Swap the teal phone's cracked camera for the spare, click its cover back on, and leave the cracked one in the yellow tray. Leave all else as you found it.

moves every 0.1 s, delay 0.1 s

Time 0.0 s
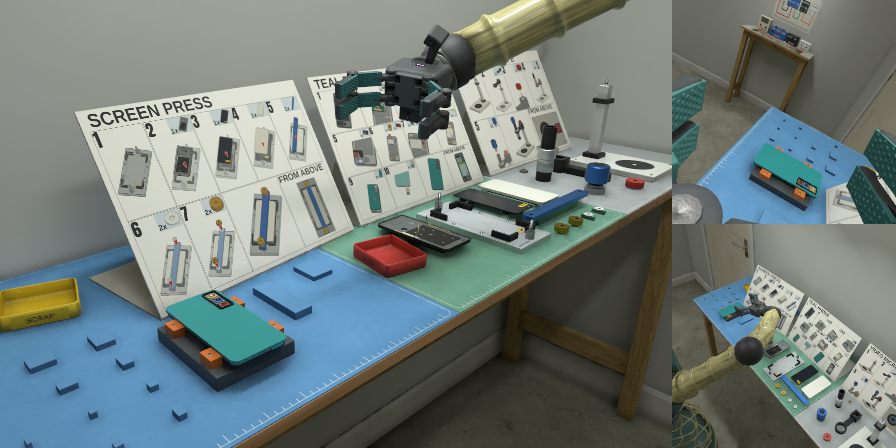C521 R514532436448517417415490551112e653473473

hold
B503500505
B509500518
R498501500 B517501535
R496502499 B524501550
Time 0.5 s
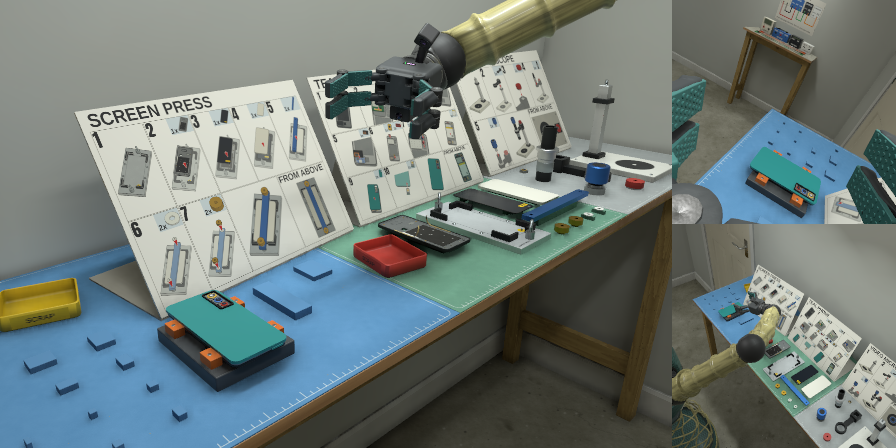C521 R508532433451517415413490548112e648473475

B529502559
B532502565
B532502564
R499500499 B530502559
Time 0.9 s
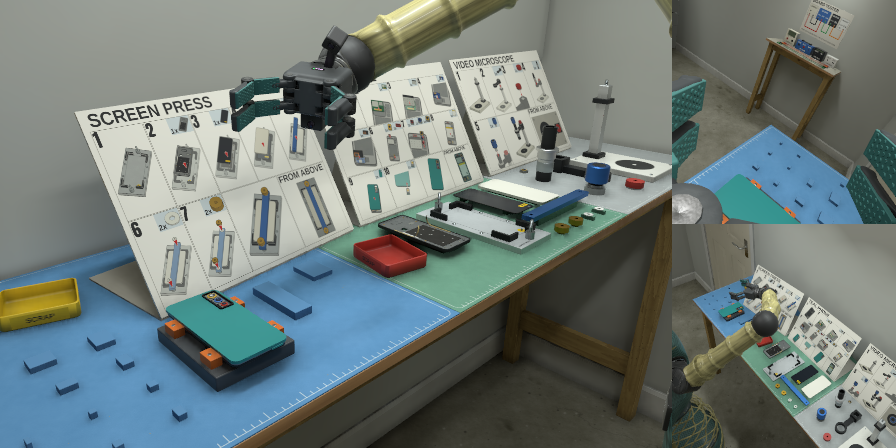C521 R480532417467517407406490532112e612473484

B525501549
R501499499 B517501533
B508500517
R503498501
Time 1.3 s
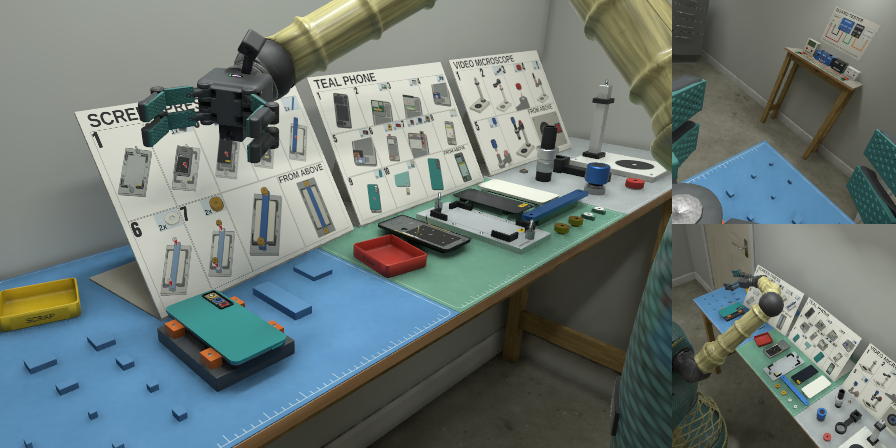C521 R462532403480517404402490519112e581473486

hold
hold
hold
hold
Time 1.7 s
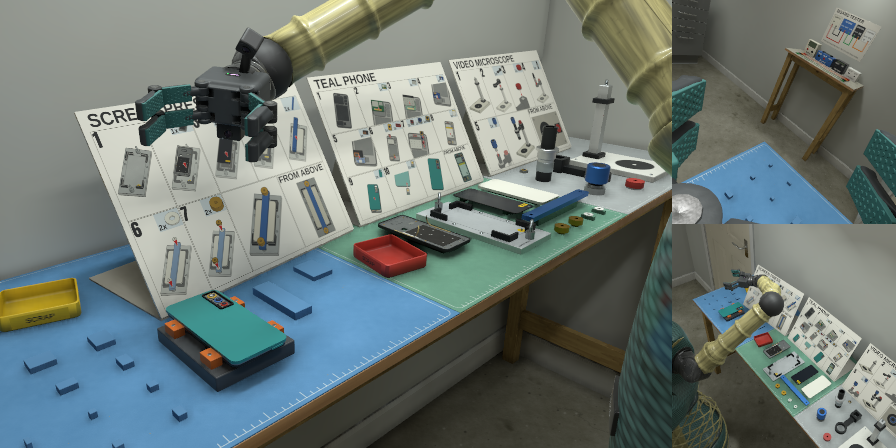C521 R462532403479517404402490519112e580473486

hold
R500500500
hold
hold
R500501499501503499500
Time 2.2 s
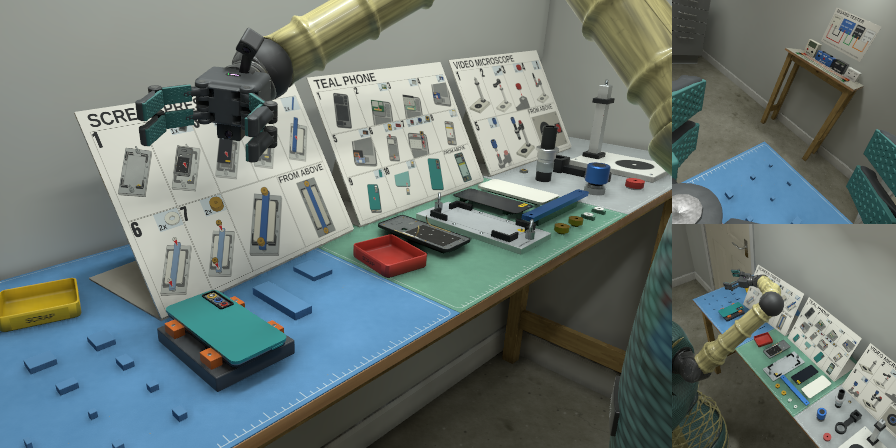C521 R462532403479517404402490519112e580473486

R499502499501506498500
R498502499501509497500
R497502499502512496500
R497503498503514495500
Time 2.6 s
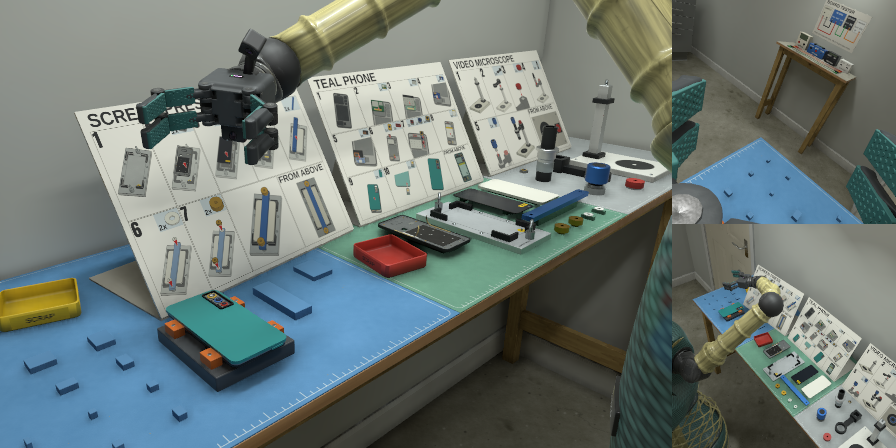C521 R461533403472519406404492527112e582472486

R497503498503515494500
R497504499503516494500
R497504499503516494500
R497504499503516494500
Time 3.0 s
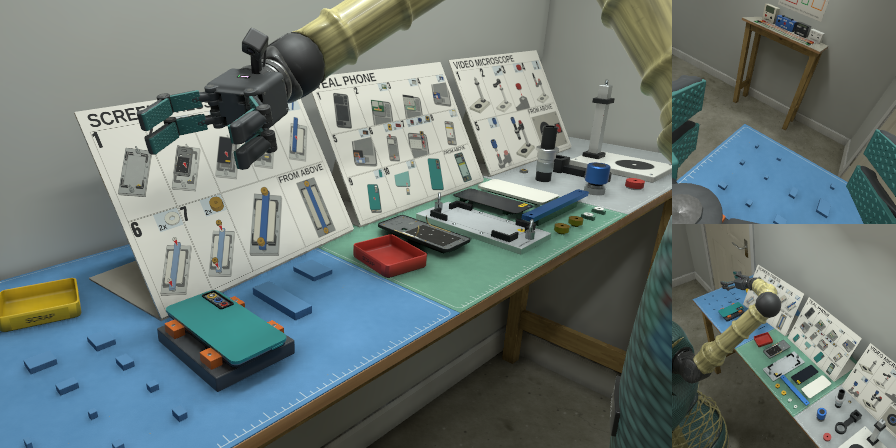C521 R460535403454525415412499547112e589467484

R496504498503516494500
R497504498503516495500
R497504499503516495500
R497504500503516494500
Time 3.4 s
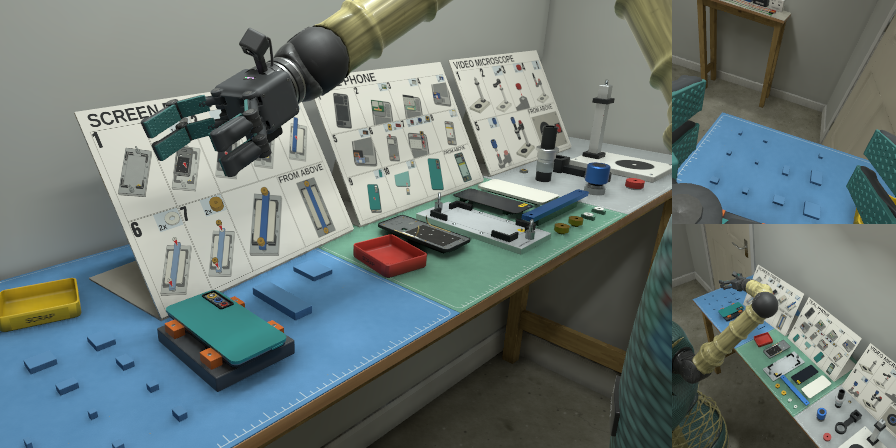C521 R458536402438533429426504567112e594463481

R497504499503516494500
R497505497503516494500
R497505498503516494500
R498505500503516494500
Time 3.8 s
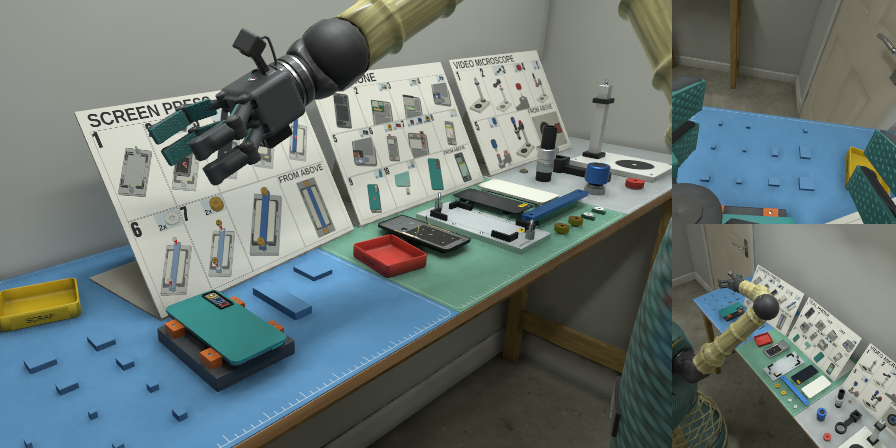C521 R457538402426541447444506583112e596466485

R498504501502516494500
R497504499502516494500
R497504497503516495500
R497503498503515495500
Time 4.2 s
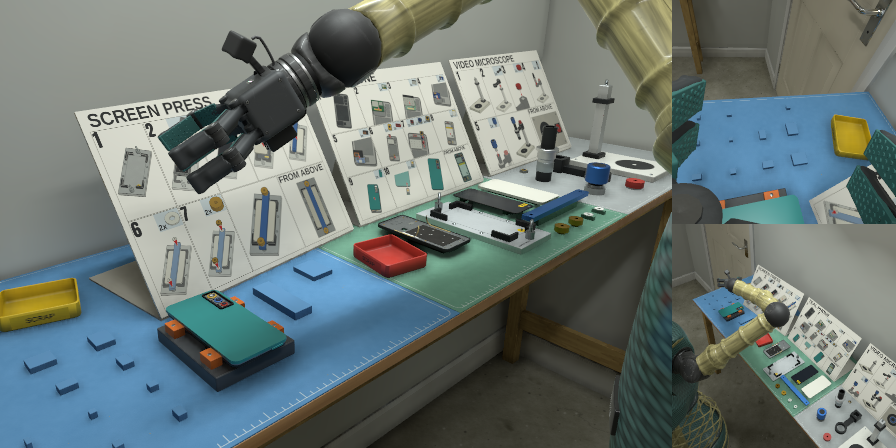C521 R456541402420550467466508594112e591477493

R498503500502513495500
R498502499502511496500e489489486
R498502499502508498500
R499502500501504499500
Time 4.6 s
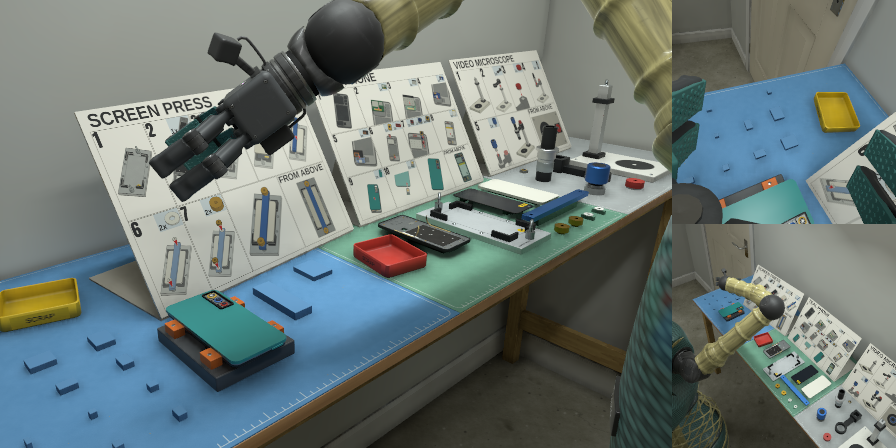C521 R455542402419557485486506599112e586472487

hold
hold
hold
hold
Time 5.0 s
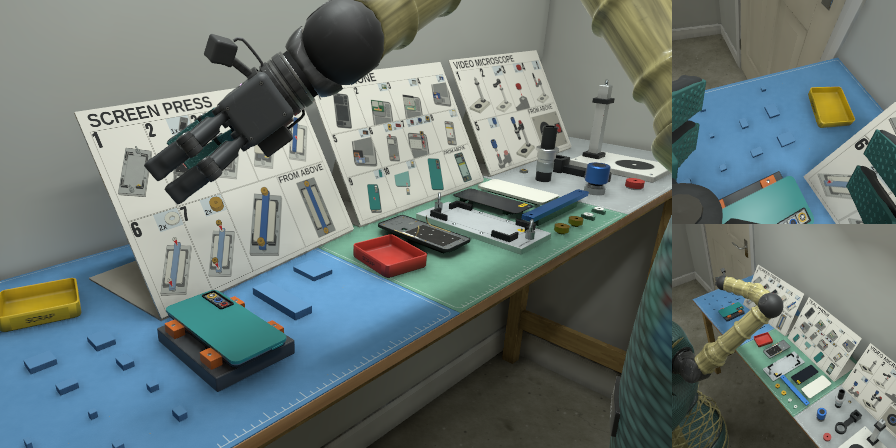C521 R455542402419557488490505599112e585471486

hold
R501503500500503498500
R501507501499506496500
R502511500499508495500
R503514502499510494500
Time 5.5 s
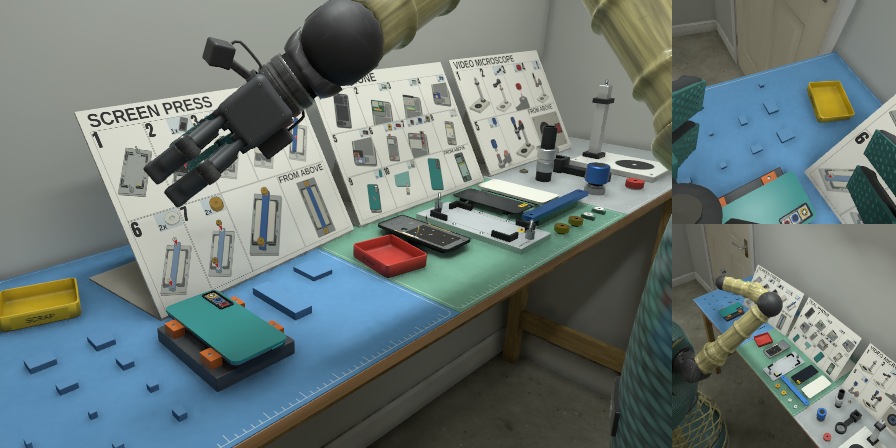C521 R455544402420560491494507600112e584470485

R504516503498513492500
R504517502498514491500
R504517502498514491500
R504518502499514492500
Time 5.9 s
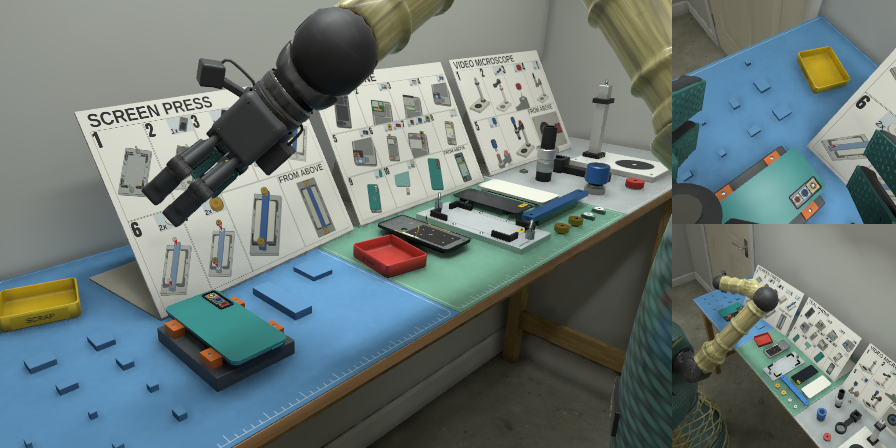C521 R457551403427568503513509599112e579466479

R505518502499514492500
R505518502498514491500
R504518502498514491500
R504518503498515491500
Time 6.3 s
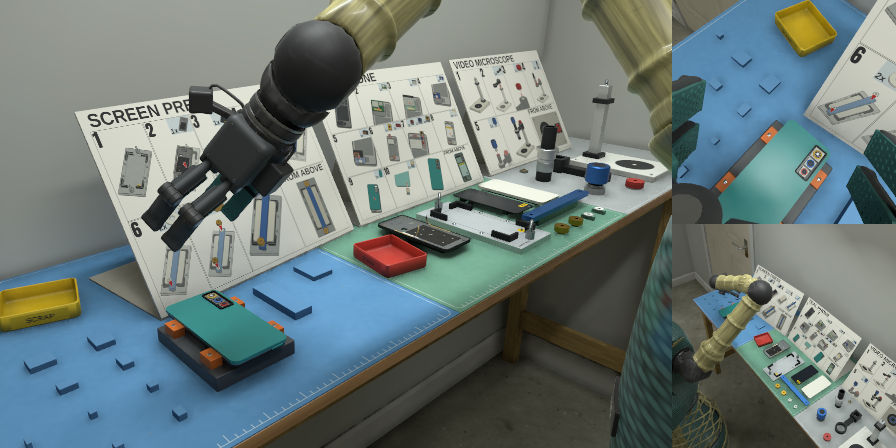C521 R459559404438577516534509593112e572463472

R505518502498515491500
R505517502498514491500
R505517502498514491500
R504518502498514492500
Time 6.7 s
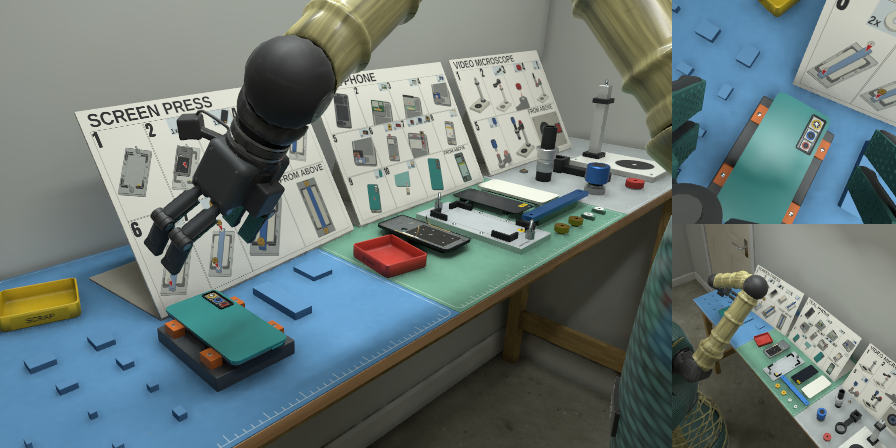C521 R461566405453585525555506583112e564463466

R503515502499512493500
R504512501499510494500
R503508501499507495500
R501506501499504497500
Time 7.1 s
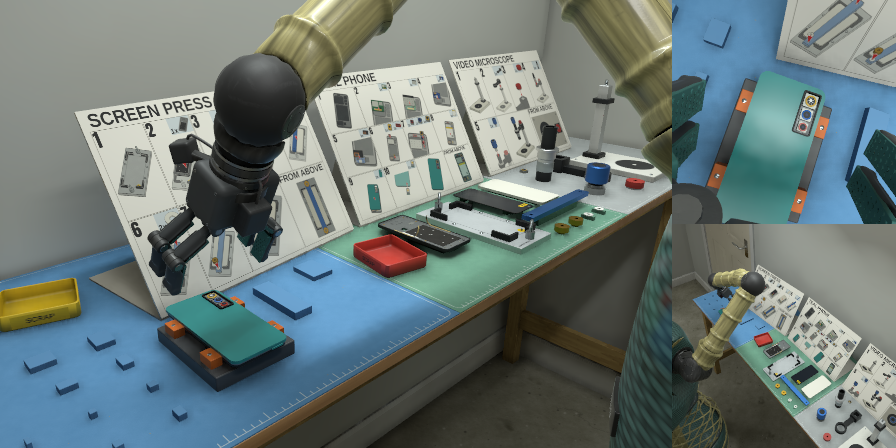C521 R462573406468590530570501571112e558464461

R500504500500502498500
R501501500500501499500
hold
R500499500
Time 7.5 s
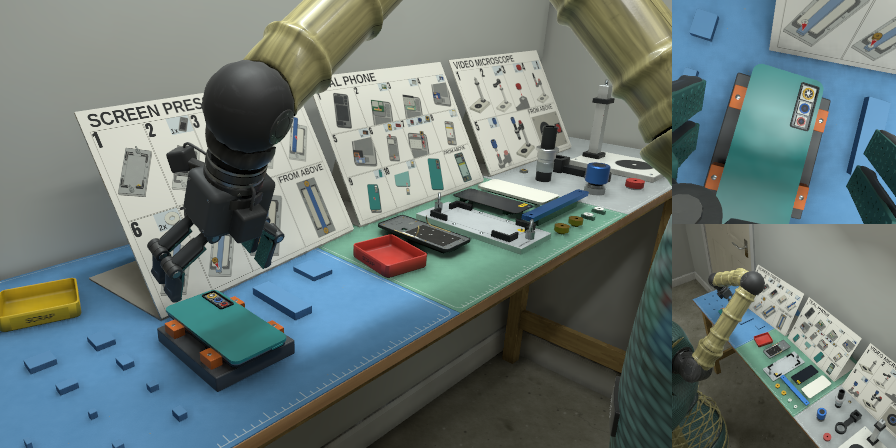C521 R463575407472591531573499569112e556465461

R500501499500500500476
R500506498
R500511499
R500517499
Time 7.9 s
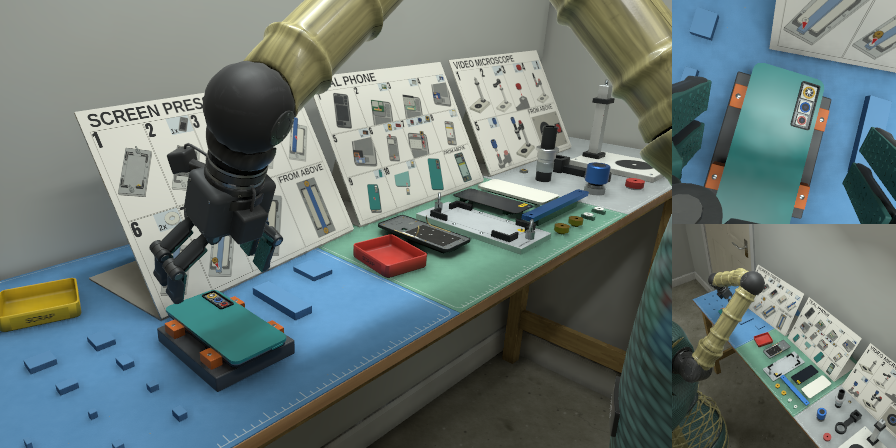C521 R463576406472591531573499568099e555465461

R500521498500500501500
R500520498
R500516499
R501510500
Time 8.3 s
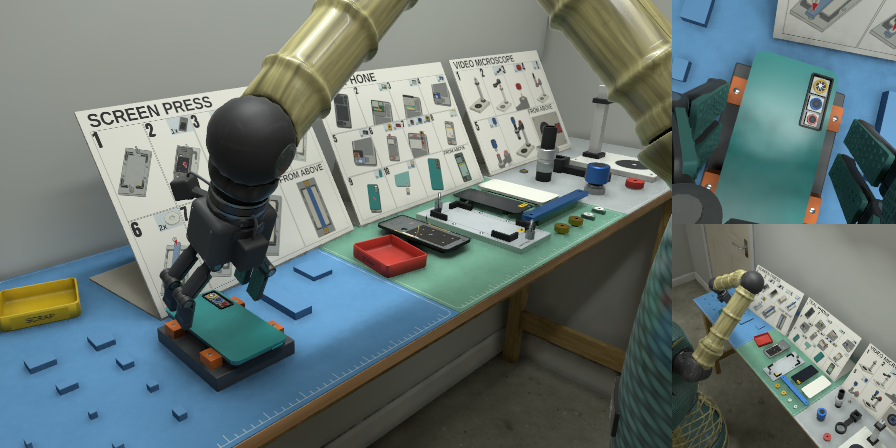C521 R463584406471591531573500568088e551467460

R500506500
hold
hold
hold
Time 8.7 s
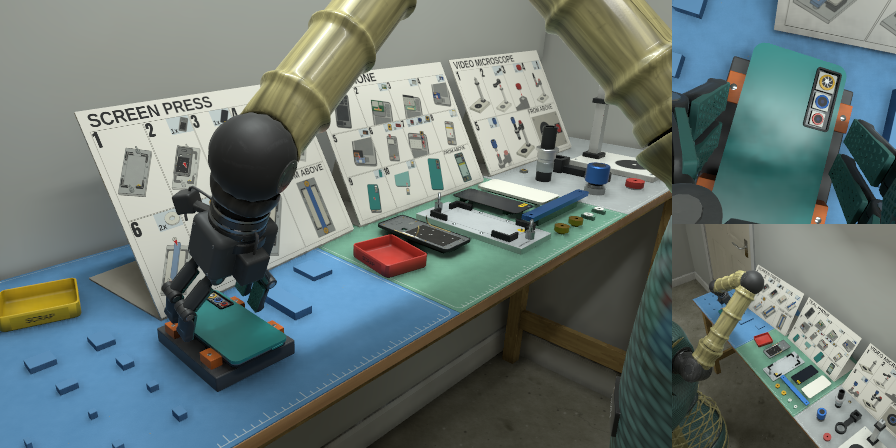C521 R463587406471591531573500568088e549468459

R501500500500500500460
R500500500500500500460
R500500500500500500460
R500500500500500500490
